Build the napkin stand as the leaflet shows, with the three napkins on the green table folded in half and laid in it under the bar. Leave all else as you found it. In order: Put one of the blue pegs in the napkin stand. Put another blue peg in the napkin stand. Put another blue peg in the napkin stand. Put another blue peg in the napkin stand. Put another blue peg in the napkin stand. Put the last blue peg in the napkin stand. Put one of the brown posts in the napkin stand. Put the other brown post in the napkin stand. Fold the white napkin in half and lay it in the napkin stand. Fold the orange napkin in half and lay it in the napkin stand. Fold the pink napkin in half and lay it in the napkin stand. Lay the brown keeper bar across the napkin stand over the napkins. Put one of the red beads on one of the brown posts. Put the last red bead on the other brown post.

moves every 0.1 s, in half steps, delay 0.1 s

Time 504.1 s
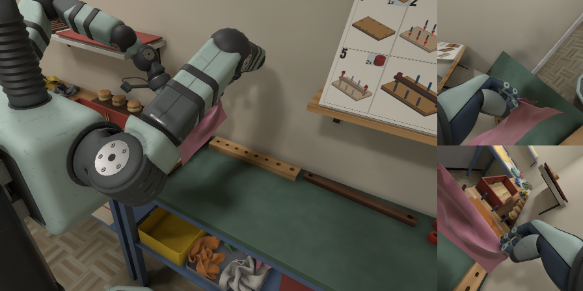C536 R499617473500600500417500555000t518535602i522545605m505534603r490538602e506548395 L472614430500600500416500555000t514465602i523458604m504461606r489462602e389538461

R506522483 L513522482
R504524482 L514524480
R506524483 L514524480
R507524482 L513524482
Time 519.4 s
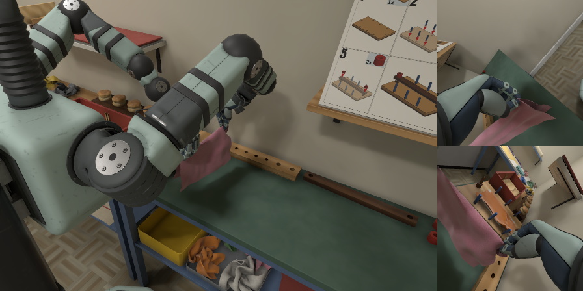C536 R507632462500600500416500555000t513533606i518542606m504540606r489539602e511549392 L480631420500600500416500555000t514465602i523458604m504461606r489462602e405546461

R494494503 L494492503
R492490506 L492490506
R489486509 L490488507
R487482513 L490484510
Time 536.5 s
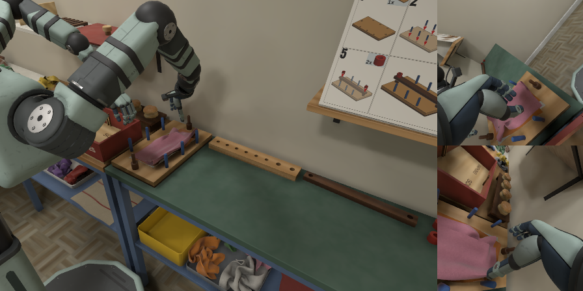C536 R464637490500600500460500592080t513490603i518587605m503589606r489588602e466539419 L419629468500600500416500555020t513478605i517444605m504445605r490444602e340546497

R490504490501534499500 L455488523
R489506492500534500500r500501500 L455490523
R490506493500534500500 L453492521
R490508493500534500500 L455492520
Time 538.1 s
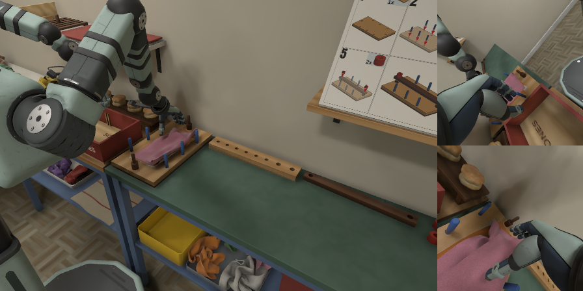C536 R457651485500600499552501586080t513490603i518589604m503590605r489590602e448541431 L397625480500600500416500555020t513478605i517444605m504445605r490444602e315546494

R500530497501508499500
R500520497
R500510497500502500500
R500502497
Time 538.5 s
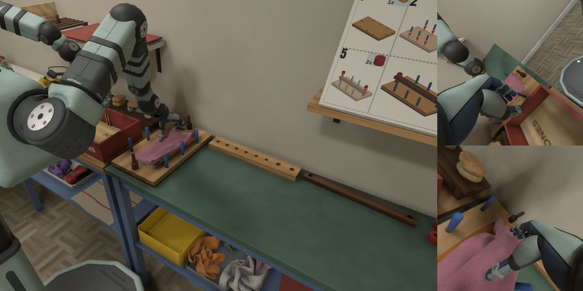C536 R457656486500600500555500584080t513490603i518589604m503590605r489590602e447545434 L397625480500600500416500555020t513478605i517444605m504445605r490444602e315546495

hold
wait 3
R503498497
hold
hold
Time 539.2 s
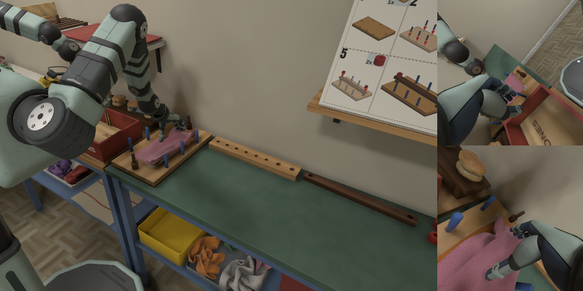C536 R457656486500600500555500584080t513490603i518589604m503590605r489590602e447545434 L397625480500600500416500555020t513478605i517444605m504445605r490444602e315546495

hold
R501500496
R501504496
R500506497
R500508497
R501510496
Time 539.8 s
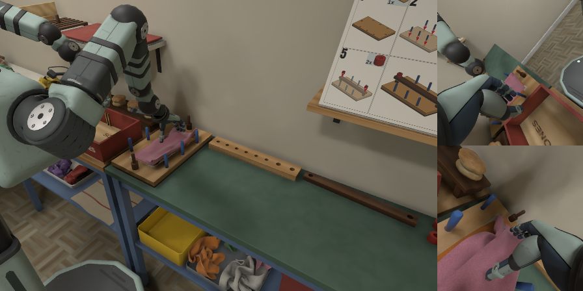C536 R457657485500600500555500584080t513490603i518589604m503590605r489590602e447546435 L397625480500600500416500555020t513478605i517444605m504445605r490444602e315546495

R501510496
R500508497
R500510497
R501510496
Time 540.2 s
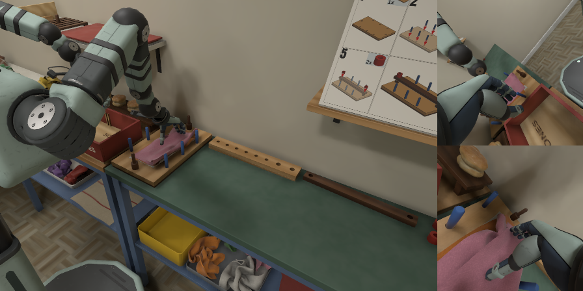C536 R457660485500600500555500584080t513490603i518589604m503590605r489590602e448548436 L397625480500600500416500555020t513478605i517444605m504445605r490444602e315546495

R501510496
R500508497
R499508496
R501508496
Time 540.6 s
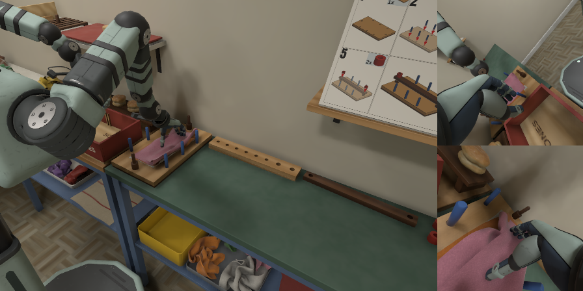C536 R457662485500600500555500584080t513490603i518589604m503590605r489590602e448550437 L397625480500600500416500555020t513478605i517444605m504445605r490444602e315546495

R501506496
hold
hold
hold
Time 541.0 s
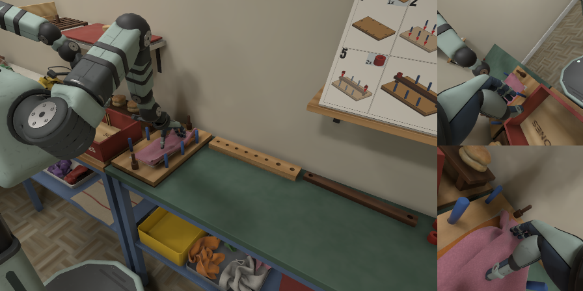C536 R458663484500600500555500584080t513490603i518589604m503590605r489590602e448550437 L397625480500600500416500555020t513478605i517444605m504445605r490444602e315546495

R497498500
R496498501
R493500501
R492500503
R492498503
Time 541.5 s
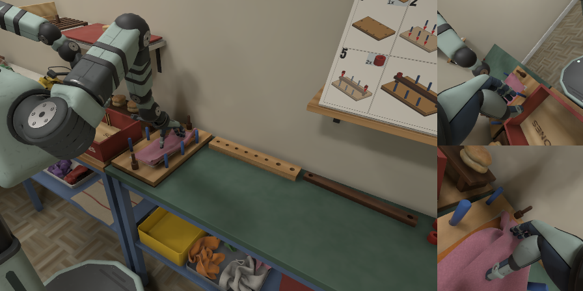C536 R456663485500600500555500584080t513490603i518589604m503590605r489590602e447551437 L397625480500600500416500555020t513478605i517444605m504445605r490444602e315546495

R492498503
R494498503501500501500
R496498501
hold
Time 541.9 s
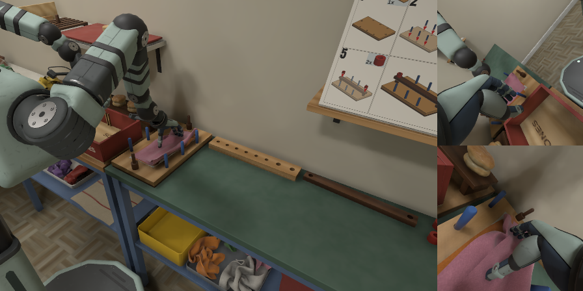C536 R455663486500600500555500584080t513490603i518589604m503590605r489590602e446551438 L397625480500600500416500555020t513478605i517444605m504445605r490444602e315546495

hold
hold
R501500496
R504502496
R506504494
